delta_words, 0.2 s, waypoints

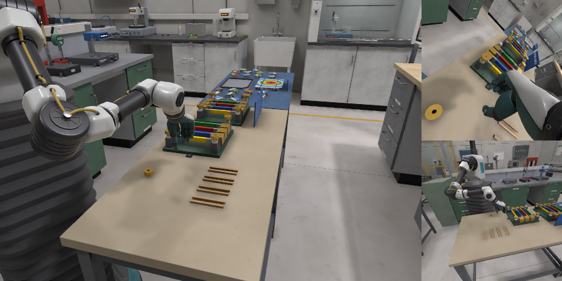R -119 438 909, 1 100 -1, 14 1 99, 43, tips 15 18 124, 21 76 125, 4 76 125, -12 76 122, -28 78 109. Base. Camera 1381, -1 43 90, 100 1 0

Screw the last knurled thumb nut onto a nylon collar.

R left 19 down 8 near 13 ccw 15 tipleft 1 open 1t500501500i500500500m500500500r500500500l501501500 B500500500
